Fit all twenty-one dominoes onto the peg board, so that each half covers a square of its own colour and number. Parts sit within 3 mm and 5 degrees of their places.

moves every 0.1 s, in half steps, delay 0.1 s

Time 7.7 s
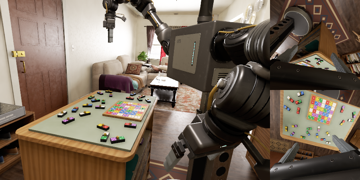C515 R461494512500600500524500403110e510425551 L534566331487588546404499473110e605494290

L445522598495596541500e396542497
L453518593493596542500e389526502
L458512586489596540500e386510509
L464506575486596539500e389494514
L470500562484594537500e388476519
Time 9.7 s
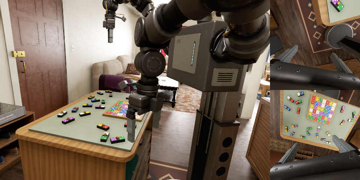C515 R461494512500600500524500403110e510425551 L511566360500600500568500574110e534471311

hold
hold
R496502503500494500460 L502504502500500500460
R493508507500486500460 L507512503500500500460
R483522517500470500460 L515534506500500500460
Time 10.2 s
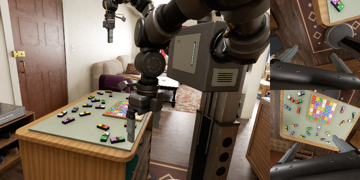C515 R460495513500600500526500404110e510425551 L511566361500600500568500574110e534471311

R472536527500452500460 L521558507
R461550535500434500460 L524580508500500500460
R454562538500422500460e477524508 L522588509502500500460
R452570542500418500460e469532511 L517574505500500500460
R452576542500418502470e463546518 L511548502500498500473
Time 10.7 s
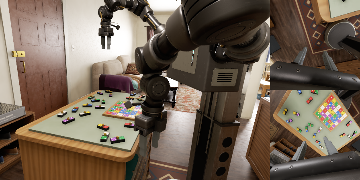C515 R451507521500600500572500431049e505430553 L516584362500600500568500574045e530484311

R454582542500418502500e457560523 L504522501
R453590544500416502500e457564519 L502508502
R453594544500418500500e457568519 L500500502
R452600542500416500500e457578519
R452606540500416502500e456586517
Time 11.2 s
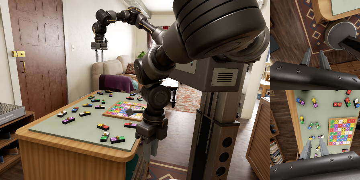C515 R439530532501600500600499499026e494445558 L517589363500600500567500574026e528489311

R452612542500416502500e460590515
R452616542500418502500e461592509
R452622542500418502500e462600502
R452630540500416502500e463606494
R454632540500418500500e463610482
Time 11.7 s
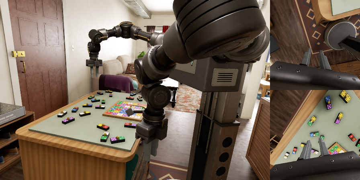C515 R426561544500600500573500568026e483469560 L517589363500600500567500574026e528489311

R459622535500428500500e468602477
R466602528498440502500e477588469
R475572520498456502500e482562475
R484544511500474502500e487542480
R492520503500488502500e496522490
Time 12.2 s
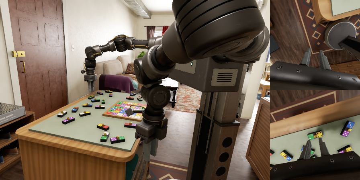C515 R418587552501600500528500596026e475493553 L517589363500600500567500574026e528489311

hold
hold
hold
R506510497
R509522494
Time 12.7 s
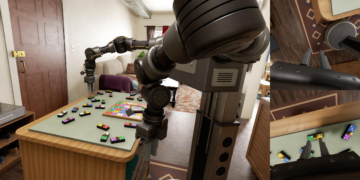C515 R417589552500600500524500597026e474496552 L517589363500600500567500574026e528489311

R508530497
R504528499
R500524498
R500520498
R500516500
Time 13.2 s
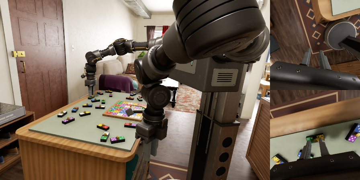C515 R418596551500600500525500597026e475500552 L517589363500600500567500574026e528489311

R500510500500500500474
hold
hold
hold
hold
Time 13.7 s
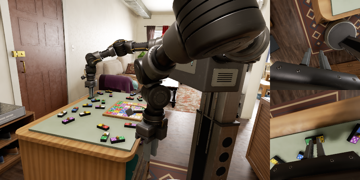C515 R418598551500600500525500597011e474501552 L517589363500600500567500574026e528489311

hold
R500496500
R500478500
R502458500
R505444495500504500500
R514442486500510500500
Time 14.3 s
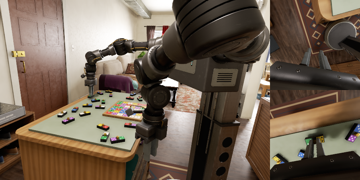C515 R418594551500600500525500597010e475498553 L517589363500600500567500574026e528489311

R528450463500524500500
R547466441500538500500
R562482423500552500500
R572494411500560498500e513500520
R577500404500564498500e505492507
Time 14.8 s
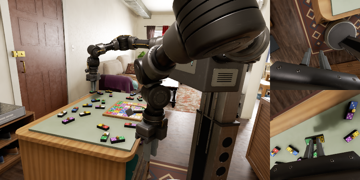C515 R427583540499600501549500587010e480492562 L517589363500600500567500574026e528489311

R577500402498564498500e497494496
R577500402498564498500e491492483
R579502402498564498500e483488470
R581504403500564498500
R577498402500564498500
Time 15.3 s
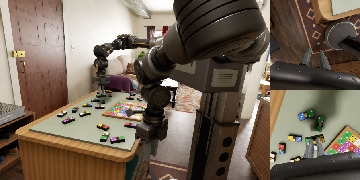C515 R447583514499600500589501546010e479490560 L517589363500600500567500574026e528490311

R577504402500566498500e468492440
R575502404500564498500e466486431
R567506416500556498500
R557512430500548498500
R537514453500534500500
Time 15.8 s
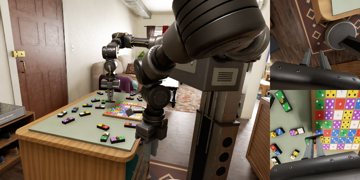C515 R466583490500600500600500491010e471490544 L517589362500600500567500574026e528489311

R522512472500520500500
R512508488498510500500
hold
R500500500
hold
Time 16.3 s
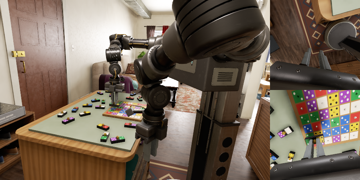C515 R472586482500600500597500474010e469493537 L517589363500600500567500574026e528489311

R500502500
R498520500
R496538499
R496538501
R498526500
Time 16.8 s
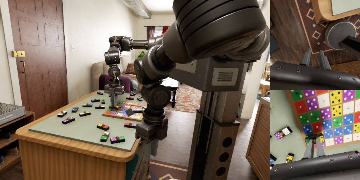C515 R471591482500600500597500474010e468496537 L517589363500600500567500574026e528489311

R500516500
R500510500500500500516
R500506500
hold
hold
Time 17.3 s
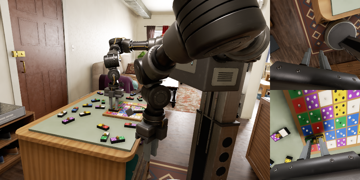C515 R471595482500600500597500474026e468499536 L517589363500600500567500574026e528489311

R500498500
R500484500 L502502500
R500468502500498500500e498470502 L502506498
R495466507500496500500 L501510496
R488474514500492500500 L501512496
R469486536500482500500
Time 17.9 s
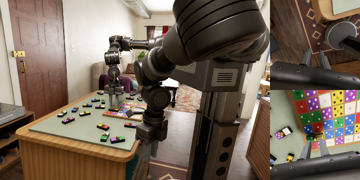C515 R471590483500600500597500475026e469495537 L517590362500600500567500574026e529490311

R449496561500472500500 L500502500500502500500
R433502584500462500500 L500500502
R423502596500454500500
R417500601500450500500e528488558
R417498599500450500500e524486545
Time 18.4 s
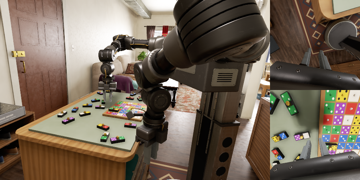C515 R457588500500600500600500503026e474492551 L517591362500600500568500573026e529491311

R417498599500450502500e517484528
R419500599500450502500e511488518
R428504589502456502500e506498509
R441512573502464502500e500510500
R458514550500474500500e495506495
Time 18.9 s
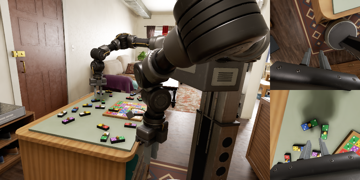C515 R436588525500600500589500545026e478490559 L517591362500600500568500573026e529491311

R474510527500484500500e495506493
R490510512e496506499
Re498504502
R500498500500500502500
hold
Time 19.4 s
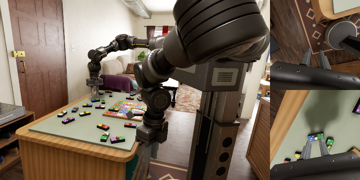C515 R430591533500600500583500556026e477491557 L517591362500600500568500573026e529491311

R502502500
R504514499
R508528501
R506530501
R502524500
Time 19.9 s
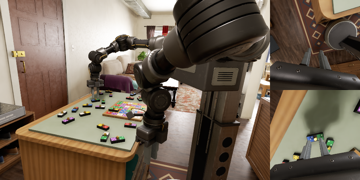C515 R431594533500600500583500556026e477493558 L517591362500600500568500573026e529491311

R500516500
R500508498500500500474
R500502498
hold
hold
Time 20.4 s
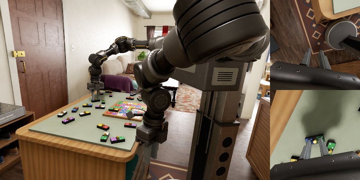C515 R431598533500600500583500556020e477496557 L517591362500600500568500573026e529491311

hold
hold
R500496500
R500480500
R502458500
R506444497500502500500
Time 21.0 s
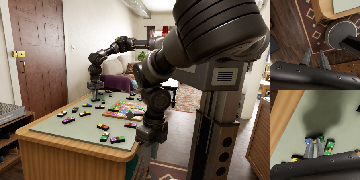C515 R431595533500600500583500556010e477495557 L517591362500600500568500573026e529491311

R516444489500506500500
R538454471500516500500e513472518
R559466454500524500500e513476516
R581482438500532498500
R595492427500538498500
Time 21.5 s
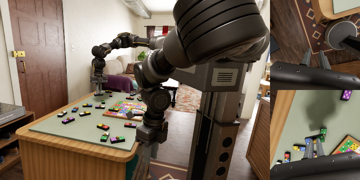C515 R440583526499600500589501545010e480487562 L517591362500600500568500573026e529491311

R601500424500540498500
R599502425500540498500
R599502423500540498500e481504471
R601502422500542498500e472498456
R602500420500542500500
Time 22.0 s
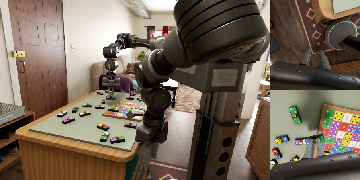C515 R466583506499600500600501510010e479488560 L517591362500600500568500573026e529491311

R599500423500540500500
R588508433500536498500
R572512445500530498500
R551514463500522498500
R531514477498512498500
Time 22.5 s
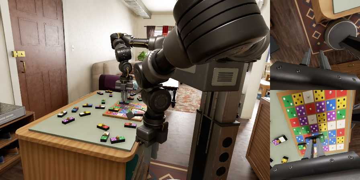C515 R488585488499600501598501478010e470491541 L517591362500600500568500573026e529491311

R514508489498506498500
hold
hold
hold
R500520498
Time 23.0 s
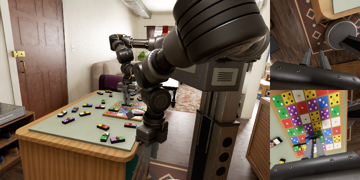C515 R491586486500600500597500474010e468493537 L517591362500600500568500573026e529491311

R500538498
R500538500500500502500e497526492
R500524502
R502514500
R500510500500500500516
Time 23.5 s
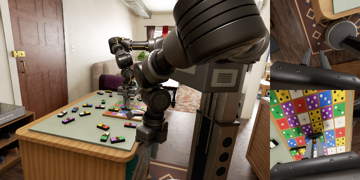C515 R491593486499600500597501474010e468498535 L517591362500600500568500573026e529491311

R500508500
hold
hold
R500498500
R500484500
R500470502
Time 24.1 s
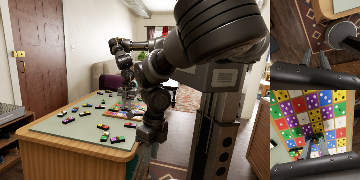C515 R491595486500600500597500474026e468499535 L517591362500600500568500573026e529491311

R497468507500496500500
R490474516500488500500
R474486539500470500500
R458496564500450500500
R443500586500434500500
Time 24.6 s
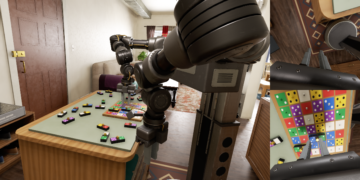C515 R488588490499600500599501485026e470494541 L517591362500600500568500573026e529491311

R435500598500424500500e554488607
R432500605500418500500e559486598
R430498605500418500500
R430500603502418502500
R430500603500418502500
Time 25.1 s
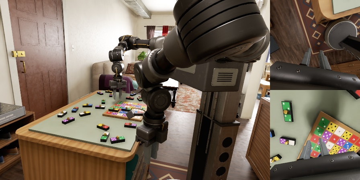C515 R472588515500600500587500549026e484492568 L517591362500600500568500573026e529491311

R430500605500416500500
R432500605500416500500e529490530
R432498605502416502500
R430498603502416502500
R428498603500416502500
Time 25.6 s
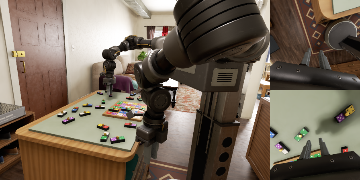C515 R454588543501600500531500595026e494490578 L517591362500600500568500573026e529491311

R430500603500418502500e495504497
R430500605500418502500e483508483
R432502601502420502500e471516474
R438504589502426502500e464524465
R449512573502438500500e458530454
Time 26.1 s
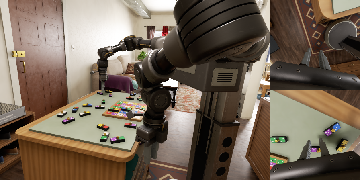C515 R436588571500600500459500591026e491492576 L517591362500600500568500573026e529491311

R464514549502456500500e464530457
R476512528502474502500e477528471
R490506512500488502500
R499504504
hold
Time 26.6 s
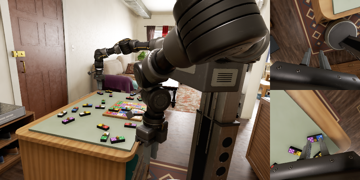C515 R428591583500600500430500572026e484498567 L517591362500600500568500573026e529491311

hold
hold
hold
R507516503
R511530506
